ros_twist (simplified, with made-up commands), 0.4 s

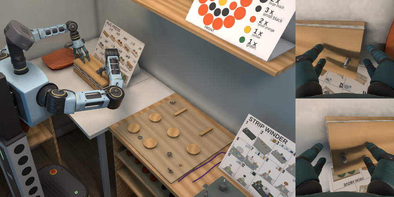R 544 -48 91, 10 31 -94, 14 93 33, 90, tips 19 -54 131, 19 53 131, -19 53 131, -19 -53 131. L 585 242 91, 0 -34 -94, 17 93 -33, 90, tips 19 54 131, 19 -53 131, -19 -53 131, -19 53 131. Base. Camera -531 -1308 1257, 59 51 -63, 66 -75 1

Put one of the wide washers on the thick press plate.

right_twist: {linear: {x: -0.005, y: -0.011, z: 0.061}, angular: {x: 0.00, y: 0.00, z: 0.00}}
right_gripper: {position: 0.084}
right_thumb: {thumb_x: 0.000, thumb_y: 0.016, thumb_z: 0.000}
right_index: {index_x: 0.000, index_y: -0.015, index_z: 0.000}
right_middle: {middle_x: 0.000, middle_y: -0.012, middle_z: 0.000}
right_ring: {ring_x: 0.000, ring_y: 0.015, ring_z: 0.000}
left_twist: {linear: {x: -0.009, y: -0.003, z: 0.055}, angular: {x: 0.00, y: 0.00, z: 0.00}}
left_gripper: {position: 0.084}
left_thumb: {thumb_x: 0.000, thumb_y: -0.016, thumb_z: 0.002}
left_index: {index_x: 0.000, index_y: 0.013, index_z: 0.000}
left_middle: {middle_x: 0.000, middle_y: 0.012, middle_z: 0.000}
left_ring: {ring_x: 0.000, ring_y: -0.010, ring_z: 0.000}
cmd_vel: {linear: {x: 0.000, y: 0.000}, angular: {z: 0.000}}
